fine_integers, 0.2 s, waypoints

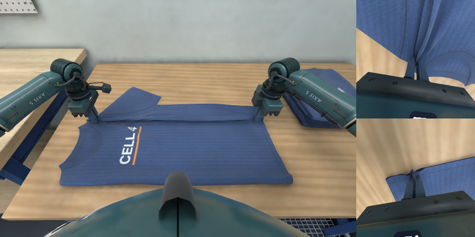R 526 -302 815, 0 0 -100, -100 0 0, 4. L 523 313 815, 1 -1 -100, -100 0 -1, 7. Base. Head 0 48. Camera 107 0 1281, 67 0 -74, 0 -100 0
52630,-30161,81458,-22133,22219,20,366,52276,31315,81458,22156,-22236,187,683,0,0,0,-9,8390

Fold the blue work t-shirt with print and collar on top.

52138,-30258,82358,-22184,22245,59,0,51784,31416,82358,22134,-22195,114,589,6,0,0,-9,8382
